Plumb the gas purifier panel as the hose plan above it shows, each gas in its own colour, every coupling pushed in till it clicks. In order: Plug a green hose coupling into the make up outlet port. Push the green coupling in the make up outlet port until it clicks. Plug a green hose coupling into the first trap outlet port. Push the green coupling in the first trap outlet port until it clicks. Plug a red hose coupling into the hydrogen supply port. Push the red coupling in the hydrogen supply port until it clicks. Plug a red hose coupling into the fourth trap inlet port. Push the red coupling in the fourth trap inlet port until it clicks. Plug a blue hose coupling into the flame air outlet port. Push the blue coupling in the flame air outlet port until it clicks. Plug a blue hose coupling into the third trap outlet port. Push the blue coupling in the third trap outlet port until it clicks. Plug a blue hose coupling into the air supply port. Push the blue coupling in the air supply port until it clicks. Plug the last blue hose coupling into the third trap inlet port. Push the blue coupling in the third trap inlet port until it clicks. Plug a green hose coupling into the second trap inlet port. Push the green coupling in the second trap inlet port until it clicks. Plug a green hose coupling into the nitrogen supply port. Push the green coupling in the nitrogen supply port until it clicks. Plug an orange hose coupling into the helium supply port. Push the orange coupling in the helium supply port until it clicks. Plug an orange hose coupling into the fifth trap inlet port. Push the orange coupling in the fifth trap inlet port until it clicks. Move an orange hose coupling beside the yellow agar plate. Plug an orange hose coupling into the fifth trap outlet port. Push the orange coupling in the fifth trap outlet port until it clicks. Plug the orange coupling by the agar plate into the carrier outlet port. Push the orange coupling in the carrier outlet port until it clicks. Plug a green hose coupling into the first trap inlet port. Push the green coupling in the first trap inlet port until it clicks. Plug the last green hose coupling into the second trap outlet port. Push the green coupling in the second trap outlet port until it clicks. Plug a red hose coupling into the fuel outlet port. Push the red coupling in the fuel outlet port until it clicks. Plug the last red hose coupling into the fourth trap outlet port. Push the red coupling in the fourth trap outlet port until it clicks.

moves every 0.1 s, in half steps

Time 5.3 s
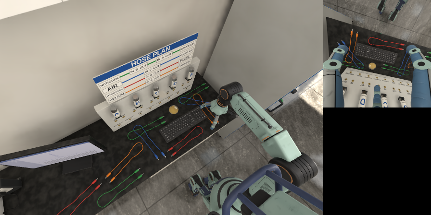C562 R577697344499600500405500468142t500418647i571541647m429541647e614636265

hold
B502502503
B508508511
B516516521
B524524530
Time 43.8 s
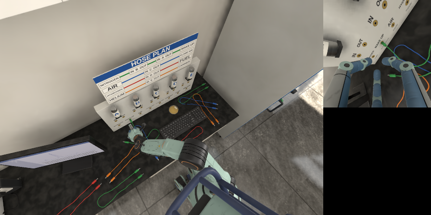C562 R446753340459564565535577446028t500478647i519511647m481511647e533653279

B500531500
B500533500
B500533500
B499533500
B499530500
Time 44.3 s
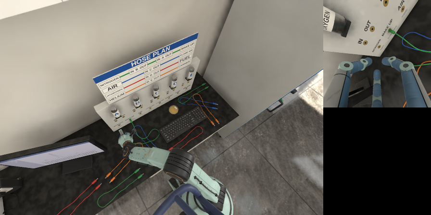C562 R431753330459564565535577446028t500478647i519511647m481511647e518653269

B500526500
B500521500
B500516500
B500509500
hold
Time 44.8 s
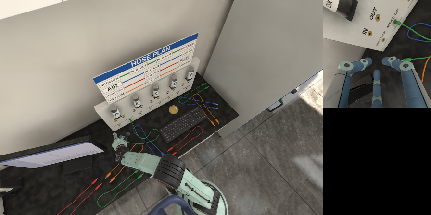C562 R423753325459564565535577446028t500478647i519511647m481511647e509653264

hold
B500500500
R502500500500502500500
R504504504496508502500
R514506512492516508500
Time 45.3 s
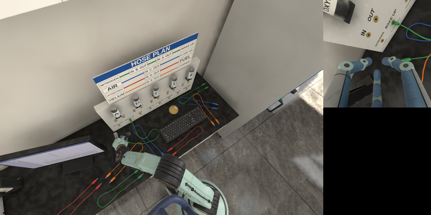C562 R425753326460565565531576443028t500478647i519511647m481511647e509653264

R524510520488526512500
R534512524484538514500
R542518526480548518500
R550522526476556522500
R558526526474566526500
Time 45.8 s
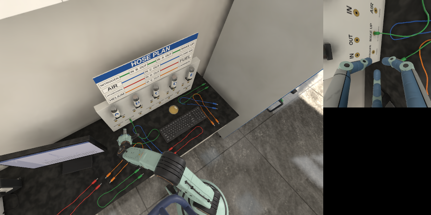C562 R436758333477571566489566425028t500478647i519511647m481511647e509654266

R566530524472576528500
R570536516470584530500
R574538508470590530500
R572540496470596530500
R568540484468602530500
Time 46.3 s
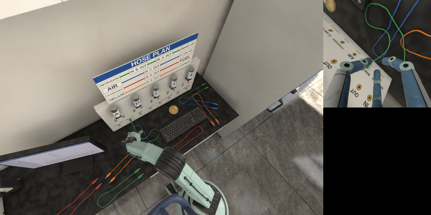C562 R457769334505586551417532454028t500478647i519511647m481511647e509656271

R562540474468606528500
R552538462466610526500
R538532454466612524500
R522526446466612522500
R506518444464612518500
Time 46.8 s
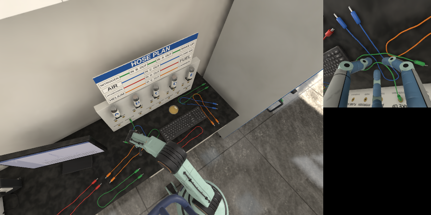C562 R467778321514599508413509548028t500478647i519511647m481511647e511659277

R490512444460610516500
R476506446458606514500
R464498450458602510500
R454492456456596506500
R448486464456590504500
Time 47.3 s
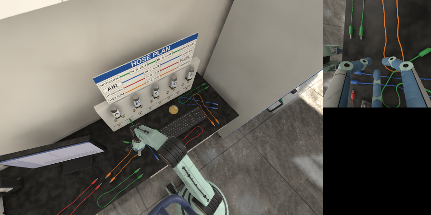C562 R458778306491593465486533593028t500478647i519511647m481511647e512662283

R446480474456582504500
R448474486456572504500
R450472494460562504500
R454474500464552504500
R462474504470544504500
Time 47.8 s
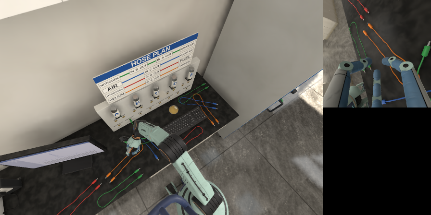C562 R443770303462576448536565567028t500478647i519511647m481511647e513666288

R470478506474534502500
R478484506480524502500
R484490506488516502500
R492494502494508502500
hold
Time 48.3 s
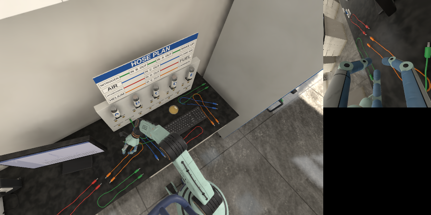C562 R439767304452568445546573551028t500478647i519511647m481511647e513667290

R500500500
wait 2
R514494480
R530486456
R546480434
R552482428500500500500
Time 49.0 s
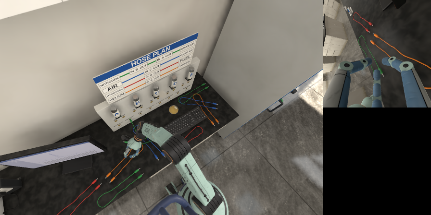C562 R444764296451568446545573551028t500478647i519511647m481511647e517660285

R540498452
R516518492
R484536538
R460546568
R450552580
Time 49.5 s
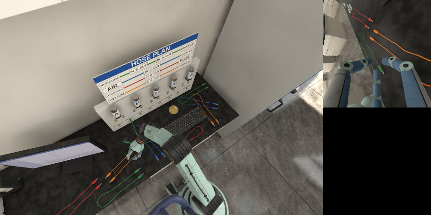C562 R445770297451568445545573551028t500478647i519511647m481511647e516664288

R448552580
R448554578
R448558574
R454556562
R462552548
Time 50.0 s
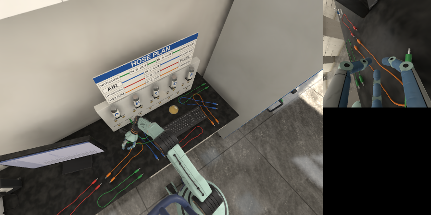C562 R433783316452568445545573551028t500478647i519511647m481511647e506688301

R476540528
R486528512
R492516504
R496508502
hold
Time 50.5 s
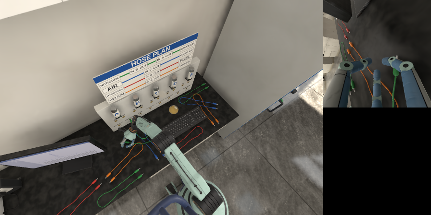C562 R428792321451568445545573551028t500478647i519511647m481511647e504697303

hold
R500500498
hold
hold
hold
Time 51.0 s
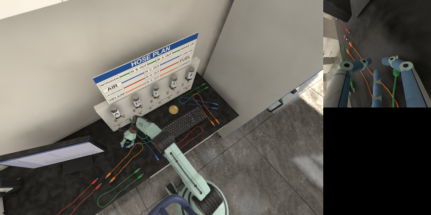C562 R428792321451568445545573551028t500478647i519511647m481511647e504697303

R516492484
R534484468
R560476468
R584474476500500500500
R594474500
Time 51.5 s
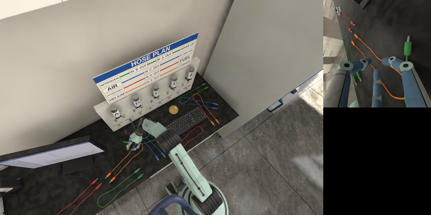C562 R443787315450568446545573551028t500478647i519511647m481511647e510683301

R596478522
R594484540
R588486550
R586488556
R584490562
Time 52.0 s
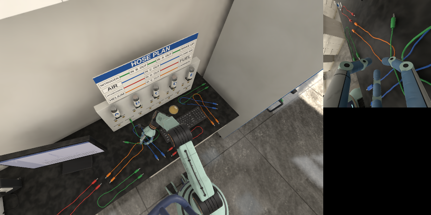C562 R468782327451568446545573551028t500478647i519511647m481511647e523678305

R580490566
R578492566
R578494566
R574494566
R566494560
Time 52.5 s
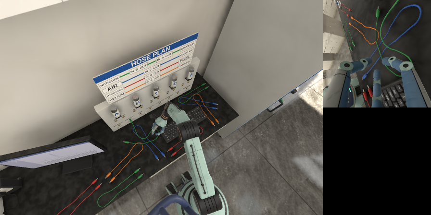C562 R489780345451568446545573551028t500478647i519511647m481511647e535682313

R554496550
R538496536
R524498522
R512500510
R504500504
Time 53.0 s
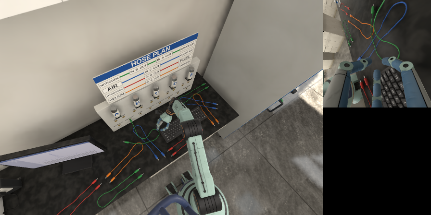C562 R497779352451568446545573551028t500478647i519511647m481511647e540686317

hold
hold
R500500500
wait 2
R494484498500508500500
R484466492498518500500
R470464484498526502500
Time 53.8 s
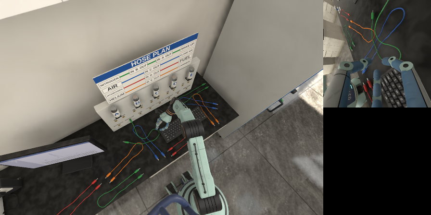C562 R494775351446568450550573546028t500478647i519511647m481511647e541682315

R456472478500532502500
R440480472500536502500
R430486468500536502500
R422494464498536500500
R416502462498536500500
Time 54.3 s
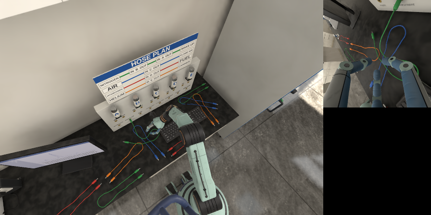C562 R475771344432567470561574527028t500478647i519511647m481511647e536669305

R410510462500536502500
R410516460500536502500
R412526462500536502500
R416532466502536502500
R426540470502536502500
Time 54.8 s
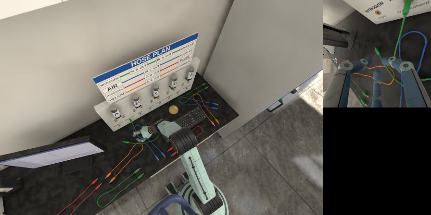C562 R451778334425566494565576504028t500478647i519511647m481511647e525665296

R438546476502532502500
R450552482500526502500
R460552488500520502500
R474542496502512500500
R488530500502506500500
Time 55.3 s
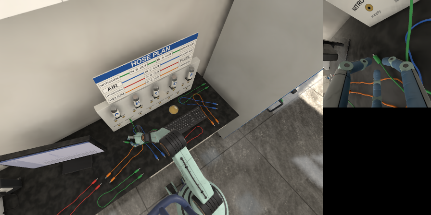C562 R441789331425565508565576492028t500478647i519511647m481511647e514672295

R494516500
R496506500
hold
R500502500
hold
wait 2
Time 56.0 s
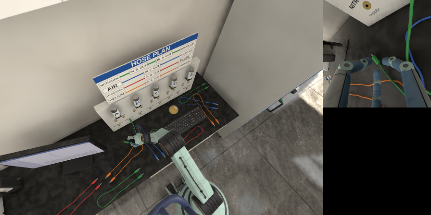C562 R440792331424565509564576492028t500478647i519511647m481511647e513674296

R484508496500502500500
R468514490
R462516488500502500500
R466516490500502500500
R480520494
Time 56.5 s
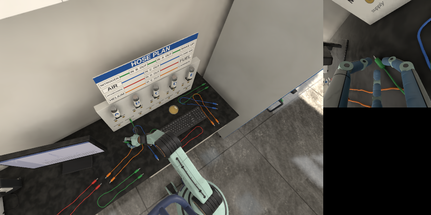C562 R433795329425565510564576491028t500478647i519511647m481511647e508677295

R492520498
R500518500
R500514500t500502500i499500500m501500500
R500510500t500504498i495498498m505498498
R500510500t500507497i491497496m509497496
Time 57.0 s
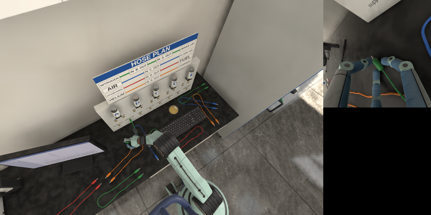C562 R432799329424565510564576491025t500479646i518508646m481508646e506680296

R500510500t500509496i487495495m513495495
R500508500t500508497i490496496m511496496
R500506500i491498497
R500506500
R500508500
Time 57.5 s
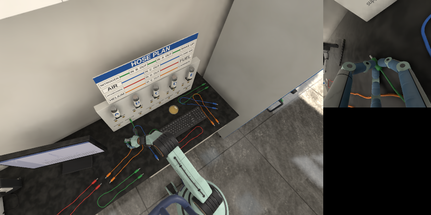C562 R432800329424565510564576491010t500488643i513503643m487503643e506681296

R500510500
Rm509501497
R498506500
R498500500
R498492500i492501497
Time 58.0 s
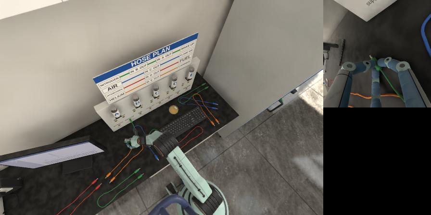C562 R432800329425565510564576491010t500488643i513503644m487503644e506681296

R498478500
R500466500i491499496m509499496
R502460500
R500462500i490499495
R500474500
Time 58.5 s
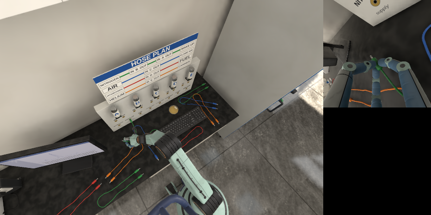C562 R432791329425565511564576491009t500489642i513504644m487504644e508675293

R500490500
Ri490499496m510498495
hold
R500500500t500500501
hold
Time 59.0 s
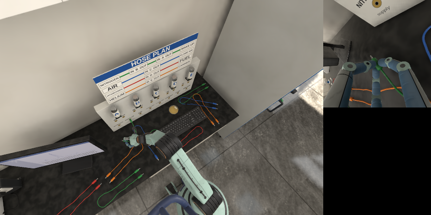C562 R432790329425565510564576491010t500489643i513504644m487504644e509674293

R500496500500502500500t500501500i488498495m511498495
R502476502496506502500t500502499i487498494m512497494
R504454502492512504500
R506440506486520506500
R508440510482526508500
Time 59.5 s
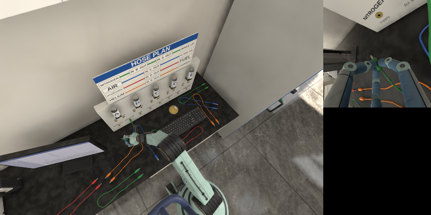C562 R433780330424563514559577477009t500489643i513504644m487504644e512668290

R510444518480530510500
R514450520480530510500
R514454524480530512500
R514458526480530512500i487498493
R514464528482530512500
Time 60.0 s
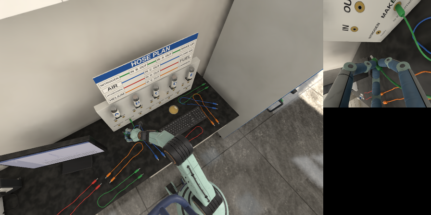C562 R437767337423558525540575448009t500489643i513504644m487504644e518659285

R512470530482530512500
R510474534482530514500m513498493
R508478538482530514500
R502484540484530514500
R496490542484530514500m513498494
